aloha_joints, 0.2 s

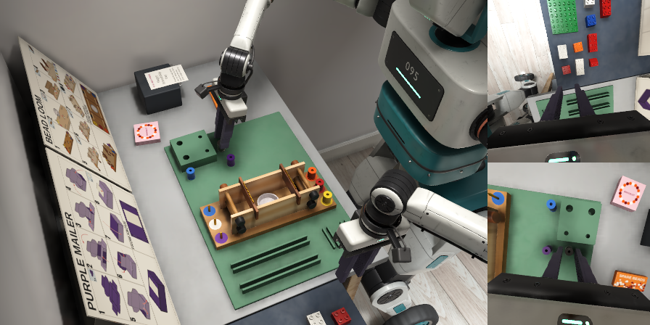R joints 98 47 -112 101 -96 67 -128, 508 -233 51, 17 1 -99, 6 -100 0, 31. L joints 117 68 -111 126 -87 83 -30, 394 286 157, 14 1 -99, 99 6 14, 31. Torso joints 324. Base. Camera 758 681 1114, -20 -60 -78, -95 32 0
[2.039, 1.179, -1.939, 2.192, -1.512, 1.456, -0.524, 0.24, 1.708, 0.812, -1.951, 1.760, -1.667, 1.170, -2.235, 0.24, 0.324, 0.000, 0.000, 0.000]

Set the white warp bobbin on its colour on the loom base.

[2.041, 1.180, -1.938, 2.192, -1.510, 1.458, -0.524, 0.24, 1.687, 0.803, -1.973, 1.752, -1.688, 1.135, -2.225, 0.24, 0.323, 0.000, 0.000, 0.000]
